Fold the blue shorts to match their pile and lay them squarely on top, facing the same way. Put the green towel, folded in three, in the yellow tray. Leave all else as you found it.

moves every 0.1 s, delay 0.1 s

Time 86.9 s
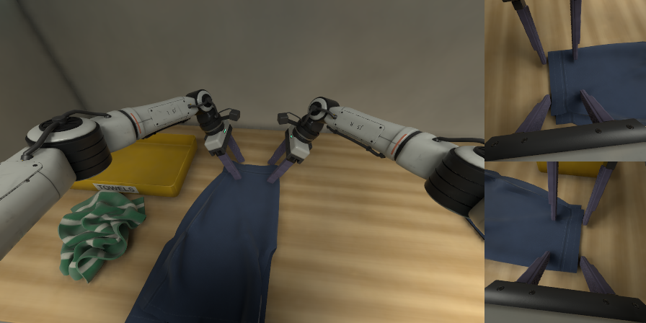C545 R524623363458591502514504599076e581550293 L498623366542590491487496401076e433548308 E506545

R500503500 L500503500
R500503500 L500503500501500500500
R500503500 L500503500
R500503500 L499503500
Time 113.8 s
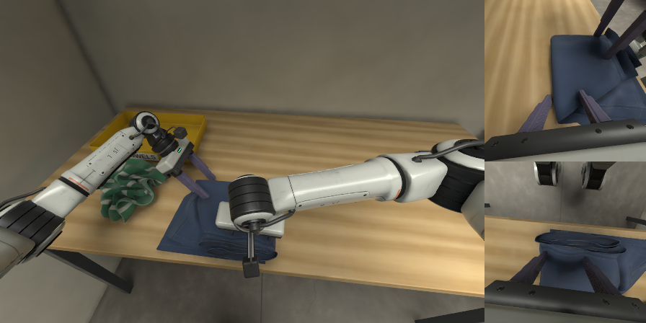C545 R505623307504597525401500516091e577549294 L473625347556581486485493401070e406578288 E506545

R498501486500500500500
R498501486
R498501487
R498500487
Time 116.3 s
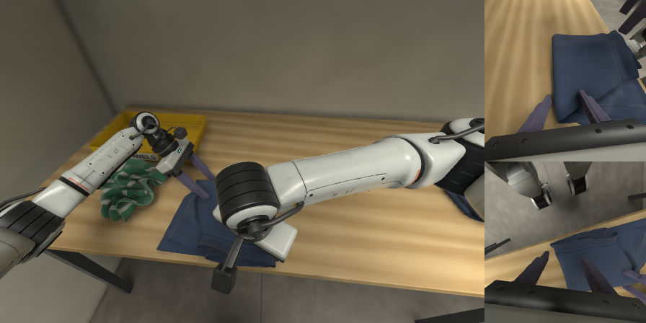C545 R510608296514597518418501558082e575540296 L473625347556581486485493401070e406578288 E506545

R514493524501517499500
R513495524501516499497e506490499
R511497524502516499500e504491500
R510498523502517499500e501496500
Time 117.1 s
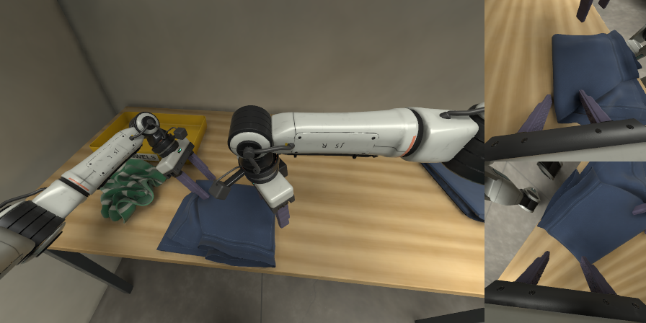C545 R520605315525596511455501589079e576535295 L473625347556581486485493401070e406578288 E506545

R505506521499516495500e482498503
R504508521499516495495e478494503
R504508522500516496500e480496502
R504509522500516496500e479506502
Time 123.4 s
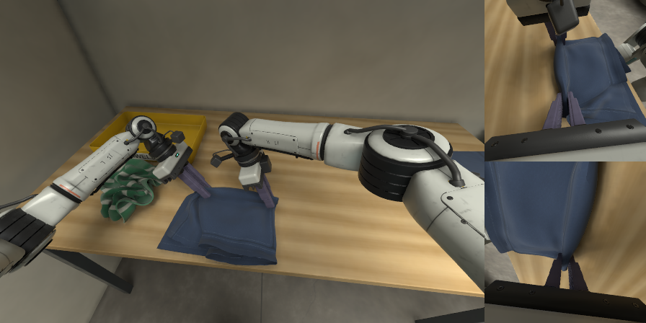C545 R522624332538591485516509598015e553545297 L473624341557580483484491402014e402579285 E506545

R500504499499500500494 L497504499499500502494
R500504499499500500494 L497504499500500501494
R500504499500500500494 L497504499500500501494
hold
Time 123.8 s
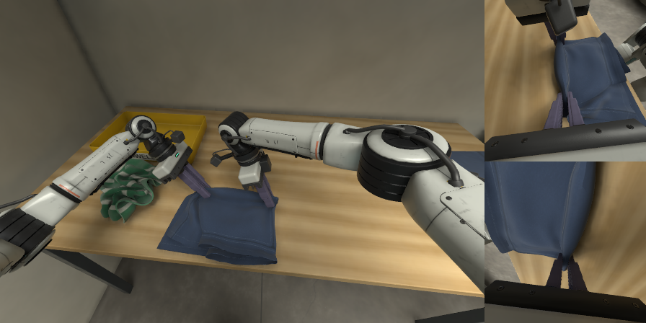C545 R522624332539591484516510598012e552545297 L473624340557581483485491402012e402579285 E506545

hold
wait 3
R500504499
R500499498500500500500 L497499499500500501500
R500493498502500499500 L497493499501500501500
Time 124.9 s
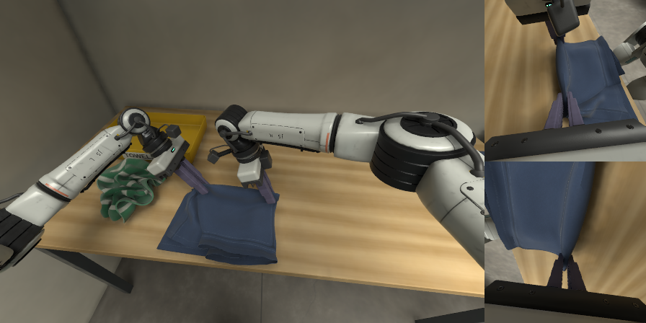C545 R521616330540591490515504599010e556540297 L472616339556582488485496401011e399577284 E506545

R500476495e506480500 L499475496e495496499
R499477494501500500500e503477499 L499475495501501500500e495494500
R499477493e502478499 L499476493
R499477491e503479498 L498477492500500500500
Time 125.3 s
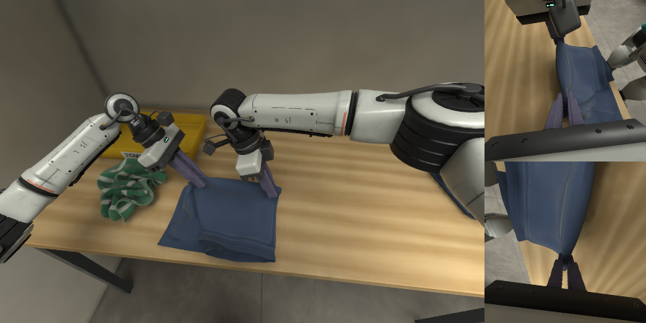C545 R521606328540591494515500599010e559531297 L472605337555583490484499401011e396574284 E506545

R499477490e502477497 L498477491
R498477490e499475496 L498476490
R498477489e499475495 L498477488
R498478488e499480496 L498479488
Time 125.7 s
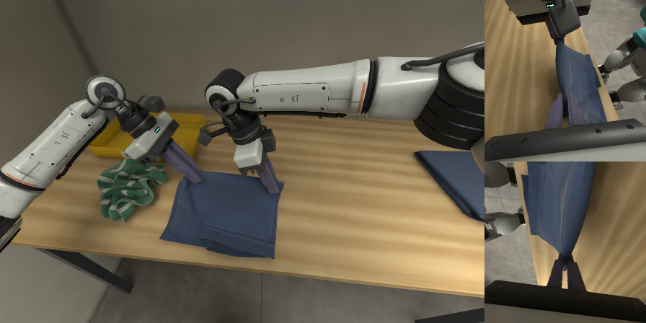C545 R520595324540591494515500599010e560521296 L471595333556583491484499401011e394571284 E506545

R499482490e501484496 L499482490
R499487493e500488497 L499487493
R500494496e499493498 L499494496
R500498498 L500498499
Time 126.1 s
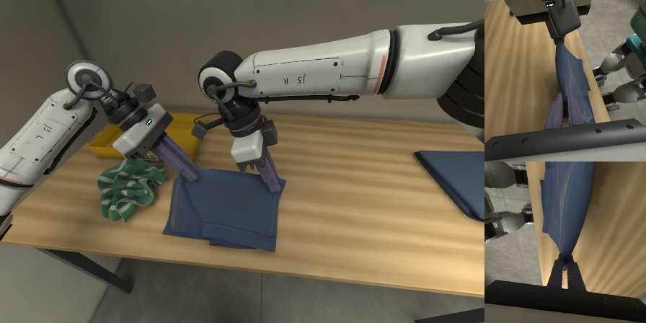C545 R520589320540591493515500599010e560513294 L471588329556582490484499401011e392569284 E506545

hold
hold
hold
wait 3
R503493501 L502493500
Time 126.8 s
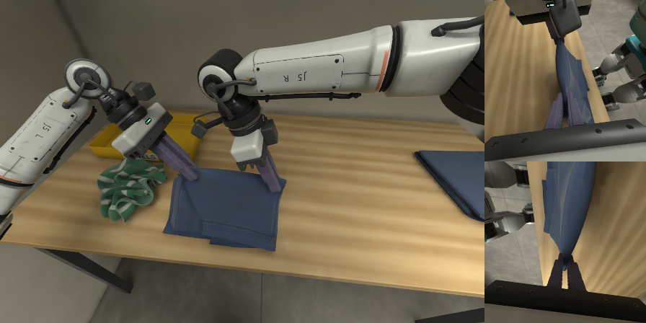C545 R520588320540591493515501599010e560512294 L471588329556582490484499401011e392569284 E506545

R505485501e502487496 L505485501
R508477501500501500500e503478492 L508477501
R511472501e505478491 L510471500501500500500e503481513
R512469501e505476489 L511468501e503477513
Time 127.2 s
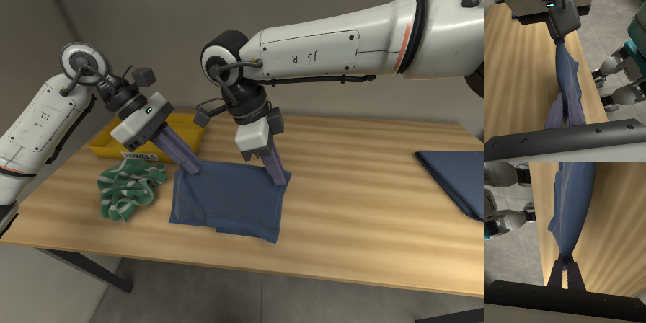C545 R522581320540591493516500599010e561507292 L474581329556582490484499401011e394566287 E506545

R511469501500500499500e504476489 L511468501e504477513
R511469502e504479489 L511469501500500499500e505476512
R512469502e503478487 L511469501e507479512
R512469501e504480486 L511468501e509480512
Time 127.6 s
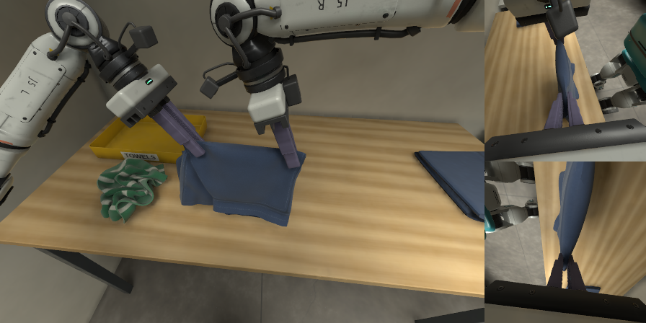C545 R527567321540591493516500599010e563498287 L479567329556582491484500401011e396556293 E506545

R511470501e502481487 L511469501e507476510
R509475501e500483488 L509475501e505479507
R506482501e499488491 L506482501
R503492500 L503491501
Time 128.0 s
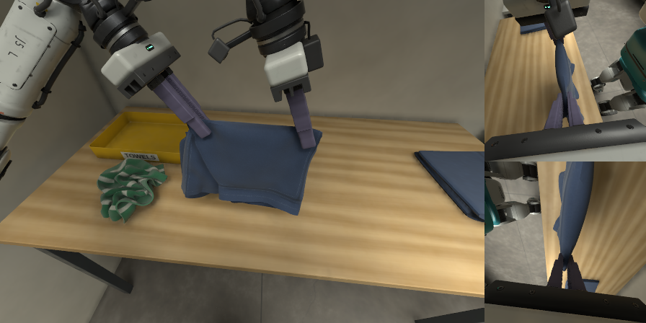C545 R531556321540591493516500599010e564489281 L483556330556582491484500401011e399546297 E506545

hold
R500500500
hold
hold
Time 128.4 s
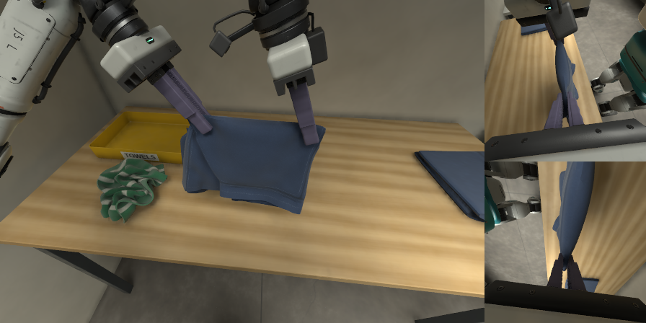C545 R532554321541591493516500599010e564488280 L484554330556582491484500401011e401545298 E506545

B500500499
B500500495
B500500489
B500500482
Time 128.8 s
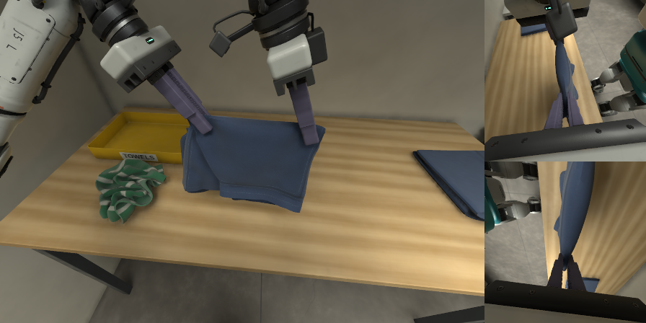C545 R532554321541591493516500599010e564488280 L484554330556582491484500401011e400545298 E506545

B500500475
R501499500501501500500 B500500468
B500500461
L501499500 B500500455
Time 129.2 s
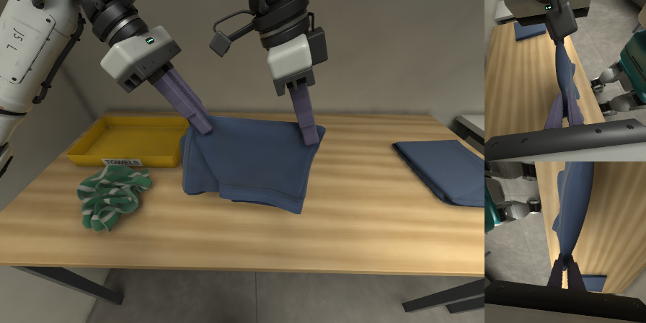C545 R532554321541591494517500599010e563488281 L484554330556582491484500401011e399545297 E506545

B500500450
L500500500501501500500 B500500445
L500500499 B500500439
R501500499 B500500434
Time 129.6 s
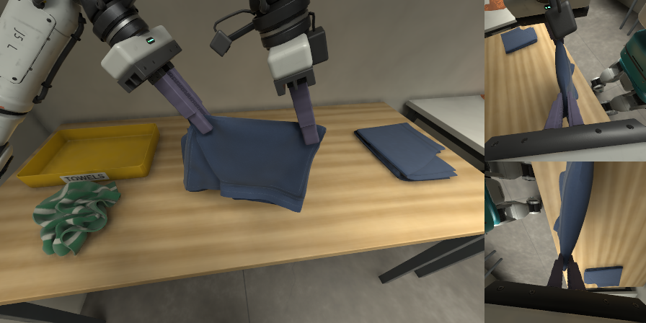C545 R532554322541591494517499599010e563487281 L484554330556582491484501401011e399545296 E506545

L501499500 B500500431
B500500427
B500500424
B500500421
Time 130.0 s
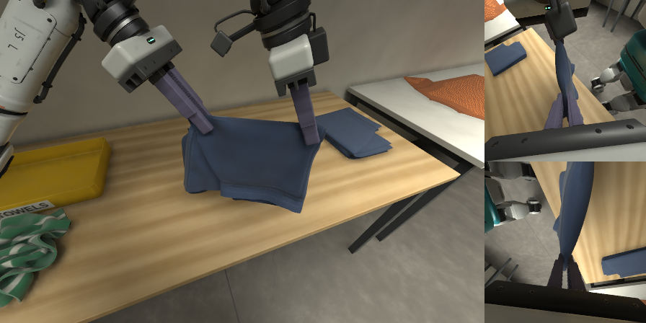C545 R533554321541591494517499599010e563487282 L484554330556582491484501401011e398545295 E506545

B500500420
B500500418
B500500418
B500500417
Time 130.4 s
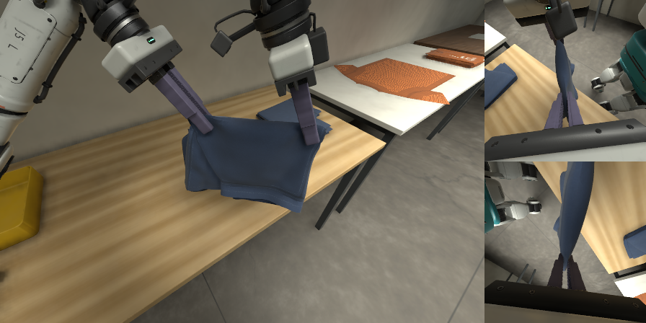C545 R533554321541591494517499599009e563487282 L484554330556582491484500401010e398545295 E506545

B500500418
B500500419
R500499500499500500495 B500500421
B500500423
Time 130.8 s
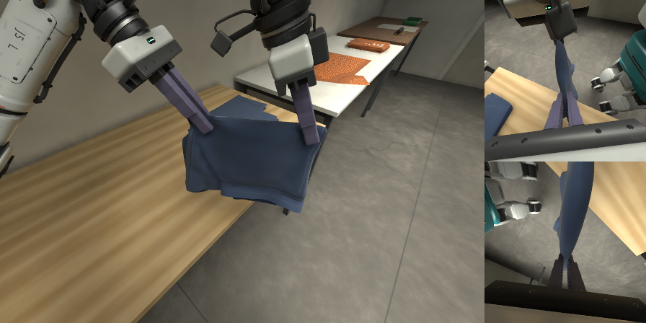C545 R533554321540591494516500599009e563487282 L484554330556582491484500401010e398545295 E506545

B500500426
B500500429
B500500433
B500500438
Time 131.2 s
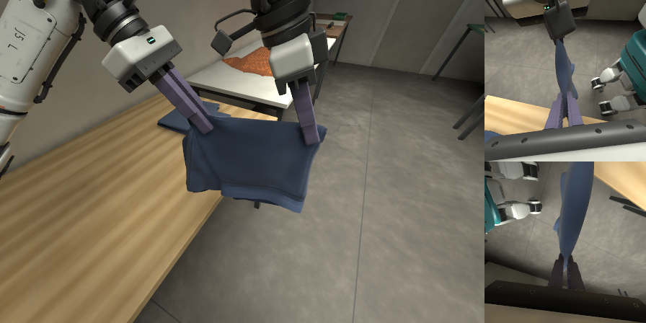C545 R533554321540591493516500599009e563488282 L484554330556582491484501401010e399545296 E506545

B500500442
B500500447
B500500453
B500500460
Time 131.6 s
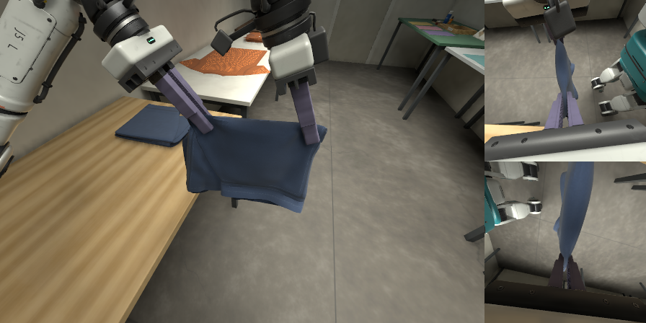C545 R533554321540591493516500599009e563488281 L484554330556582491484501401010e399545297 E506545

R499500500 L498500499 B500500466
B500500473
L499499500 B500500479
B500500486
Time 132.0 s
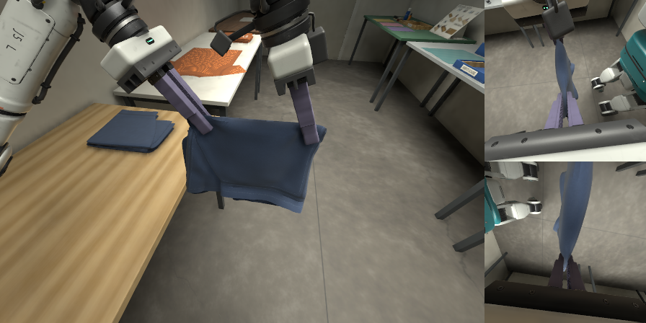C545 R532554322540591493516500599009e564488280 L484554330556582491484501401010e400545298 E506545

R499499500 L499499500 B500500493
B502500498
B506500500
B513500500
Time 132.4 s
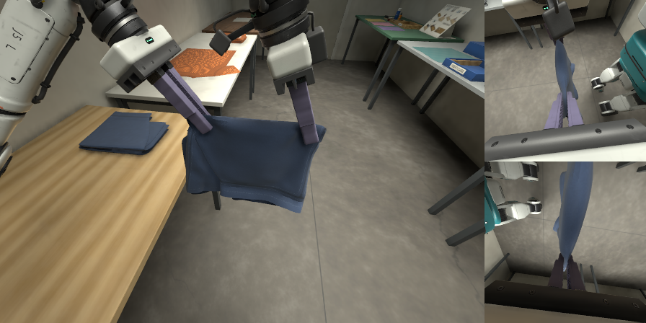C545 R532554322540591493516500599009e564488280 L484553330556582491484501401010e401545298 E506545

L500501501499500500500 B520500500
B526500500
B532500499
B537500499
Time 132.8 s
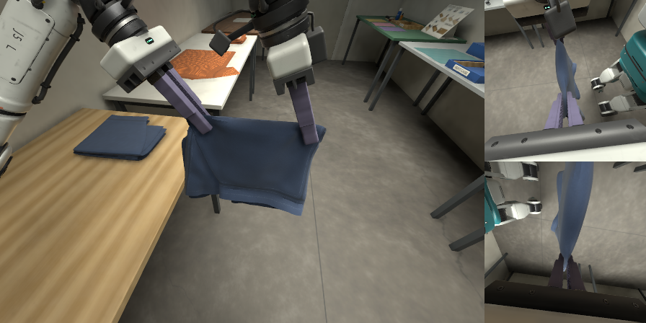C545 R532554322541591493516500599009e564488279 L483554330556582491484500401010e400545296 E506545

B543500499
B548500500
B552500500
B556500499
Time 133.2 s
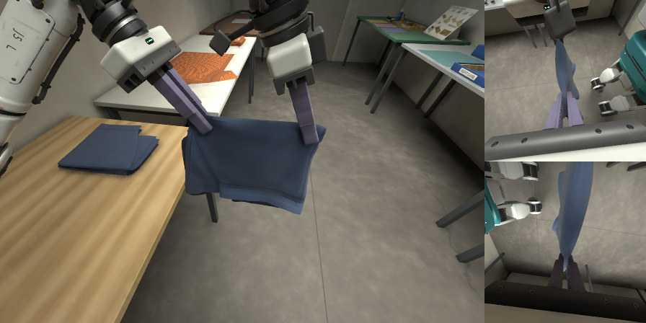C545 R532554322540591493516500599009e564488277 L483554330556582491484500401010e400545295 E506545

B560500499
B564500499
B566500499
B568500499
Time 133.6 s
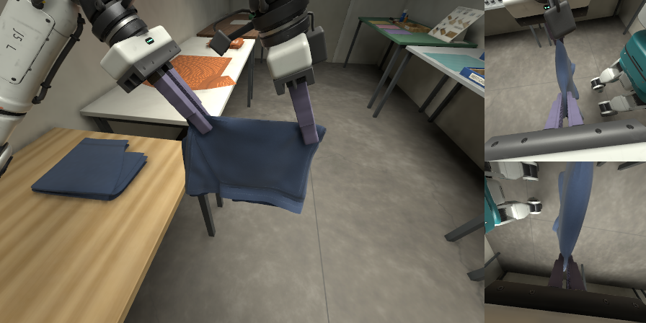C545 R532554322540591493516500599009e564488280 L483554330556582491484500401010e400545298 E506545

B570500499
B572500499
B572500499
B571500499
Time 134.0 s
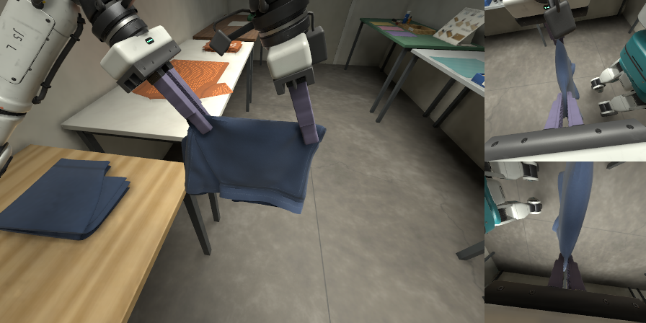C545 R532554322540591493516500599009e564488280 L483554330556582491484500401010e400545298 E506545

R500500499 B570500499
B570500499
B568500499
B565500499
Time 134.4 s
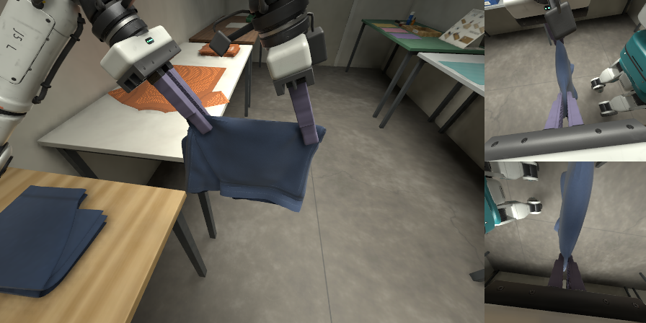C545 R532554322541591493516500599009e564488280 L483554330556582491484500401010e400545298 E506545

B562500500
B559500500
B555500499
B551500499
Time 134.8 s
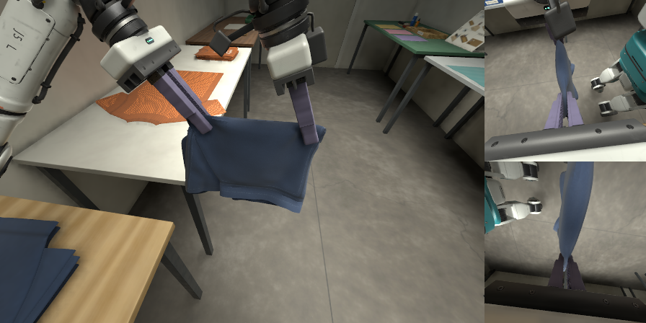C545 R532554322540591493516500599009e564488277 L484554330556582491484500401010e400545295 E506545

B546500499
B541500499
B535500500
B529500500
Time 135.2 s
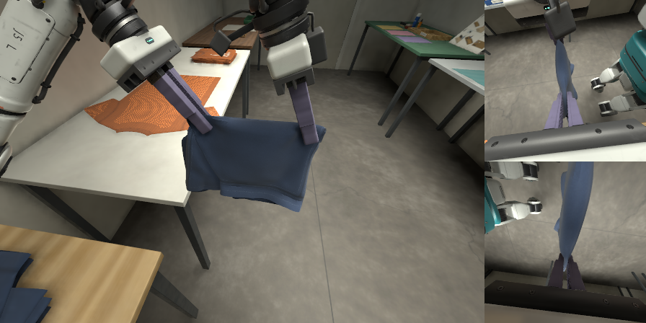C545 R532554322540591493516500599009e564488280 L483554330556582491484500401010e400545298 E506545

B523500500
B517500500
B511500500
hold
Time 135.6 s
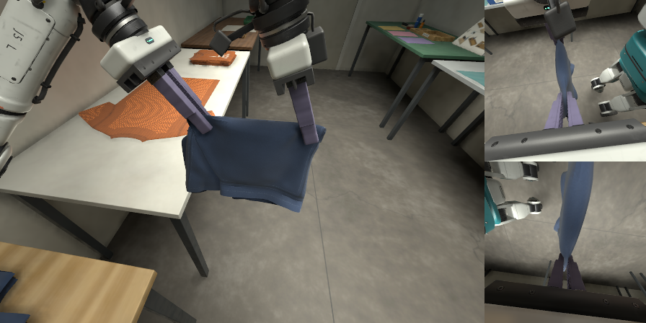C545 R532554321540591493516500599009e564488279 L483554330556582491484500401010e400545297 E506545

B501500500
B501500500
B503500500
B504500500
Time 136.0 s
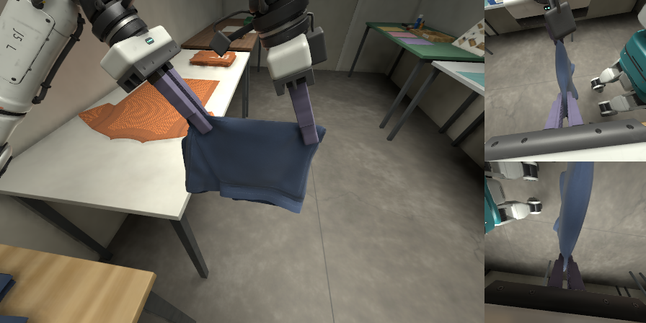C545 R532554322541591493516500599009e564488280 L484554330556582491484500401010e400545298 E506545

B504500500
B505500500
B506500500
B506500499
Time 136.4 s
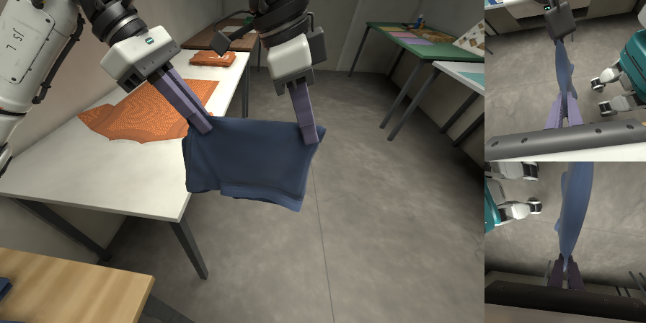C545 R532554322541591493516500599009e564488280 L483554330556582491484500401010e400545298 E506545

B507500499
B508500500
B509500500
B509500500
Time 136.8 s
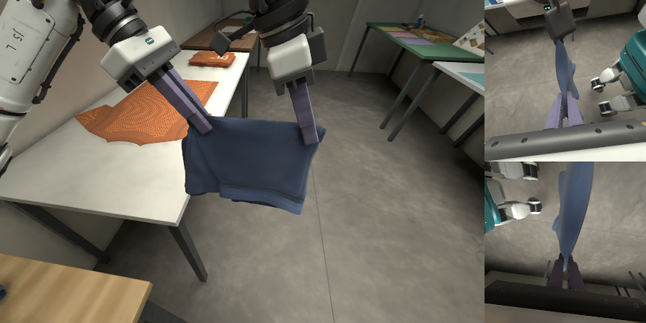C545 R532554322540591493516500599009e564488280 L483554330556582491484500401010e400545298 E506545

B509500500
B509500500
B510500500
B511500500
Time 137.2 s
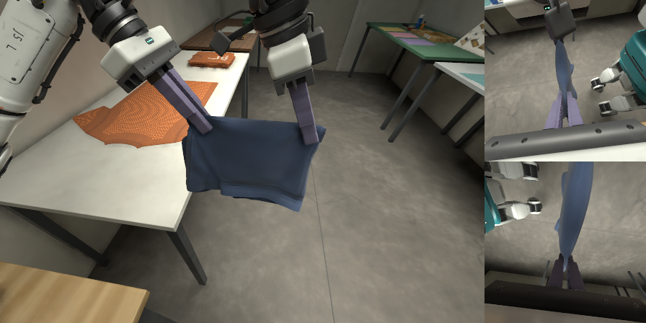C545 R532554322540591493516500599009e564488280 L483554330556582491484500401010e400545298 E506545

B511500500
B510500500
B510500500
B511500500
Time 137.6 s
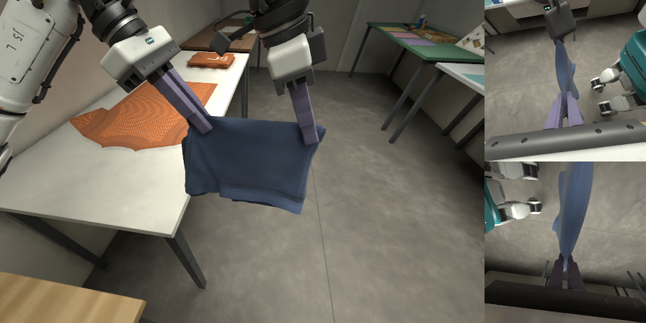C545 R532554322540591493516500599009e564488280 L483554330556582491484500401010e400545298 E506545

B511500500
B510500500
B509500499
B509500499
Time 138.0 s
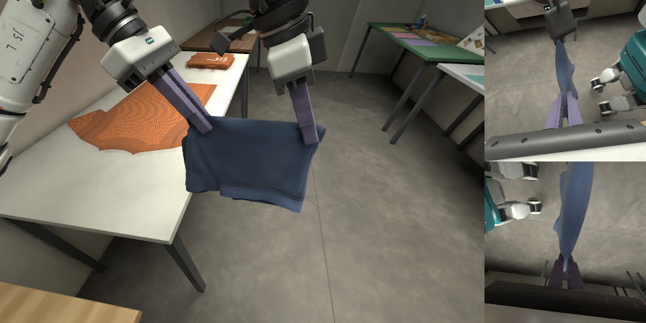C545 R532554322541591493516500599009e564488280 L483554330556582491484500401010e400545298 E506545

B509500500
B509500500
B508500500
B507500500
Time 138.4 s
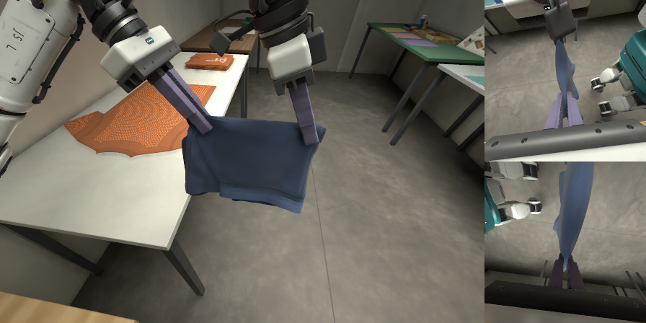C545 R532554322541591493516500599009e564488280 L483554330556582491484500401010e400545298 E506545

B506500500
B505500500
B505500500
B504500500
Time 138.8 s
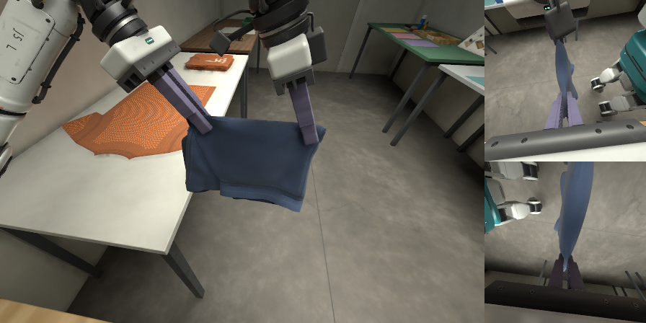C545 R532554322541591493516500599009e564488280 L483554330556582491484500401010e400545298 E506545

B503500500
hold
B501500500
hold
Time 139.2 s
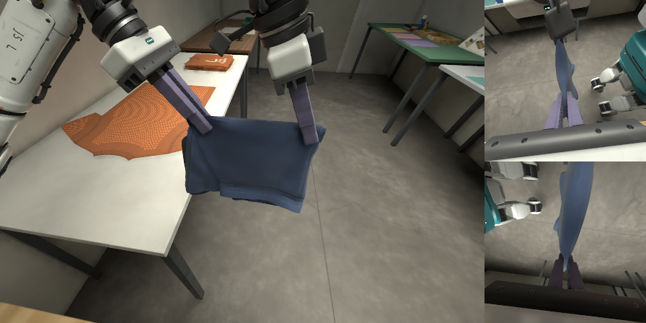C545 R532554322541591493516500599009e564488280 L483554330556582491484500401010e400545298 E506545

hold
hold
hold
hold
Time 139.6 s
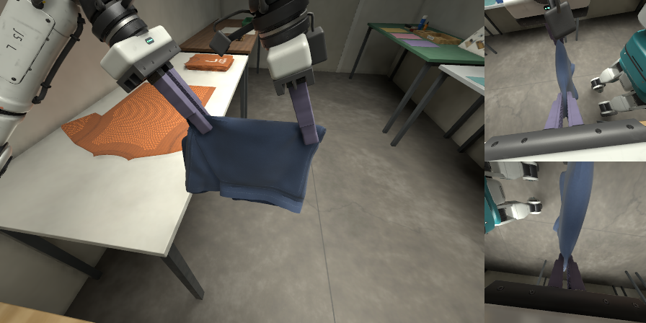C545 R532554322541591493516500599009e564488280 L483554330556582491484500401010e400545298 E506545

hold
hold
hold
hold
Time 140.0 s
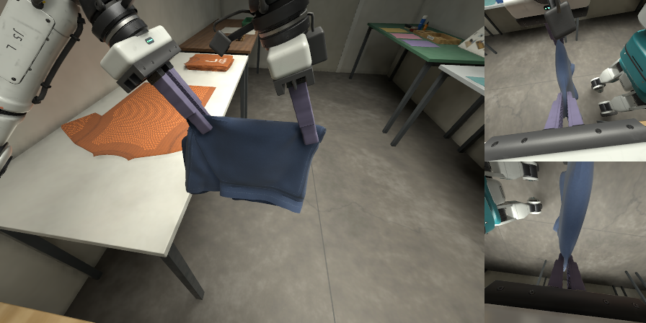C545 R532554322541591493516500599009e564488280 L483554330556582491484500401010e400545298 E506545

hold
hold
hold
hold
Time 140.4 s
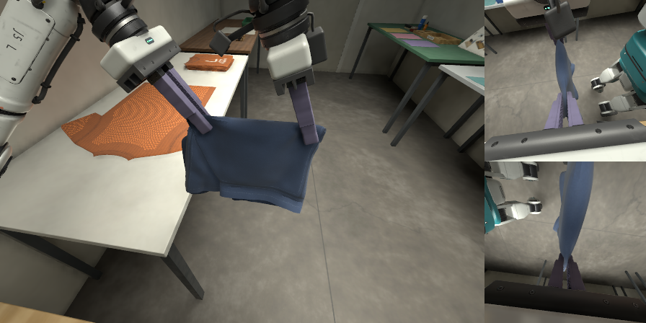C545 R532554322541591493516500599009e564488280 L483554330556582491484500401010e400545298 E506545

hold
hold
hold
hold
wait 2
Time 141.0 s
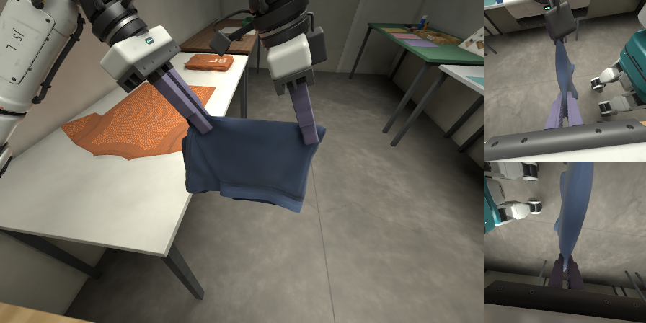C545 R532554322541591493516500599009e564488280 L483554330556582491484500401010e400545298 E506545

B500500502
B500500507
B500500513
B500500520
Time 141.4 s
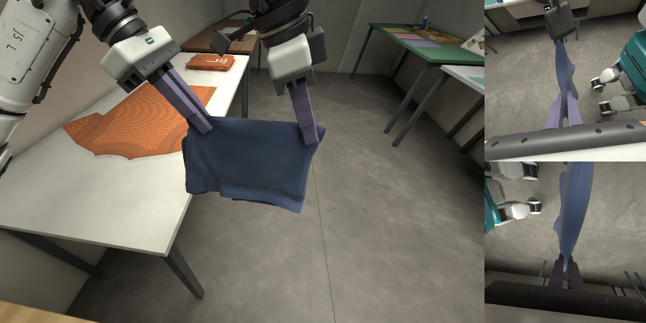C545 R532554322540591493516500599009e564488280 L483554330556582491484500401010e400545298 E506545

B500500526
R499500500 B500500531
B500500536
L499500500 B500500542
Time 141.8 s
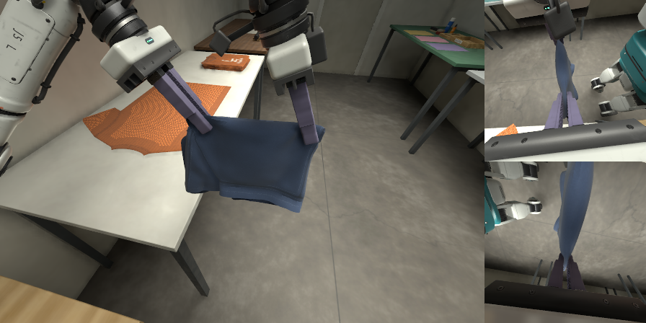C545 R532554322540591493516500599009e564488280 L483554330556582491484500401010e400545298 E506545

B500500547
R499499500 B500500552
B500500556
L499499499 B500500560
